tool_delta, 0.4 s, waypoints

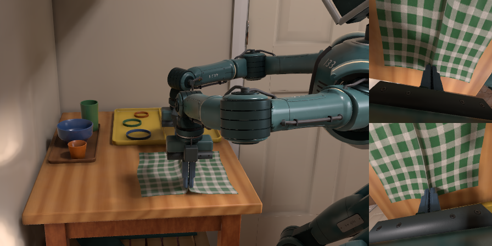R -4 540 1266, 0 100 1, -100 0 -10, 2. L 20 540 1040, 0 100 1, 99 0 11, 3. Base. Camera 1320, 1 34 94, 100 -2 0

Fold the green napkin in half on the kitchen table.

R500525424482500500503 L501475424518500500497 B500500500
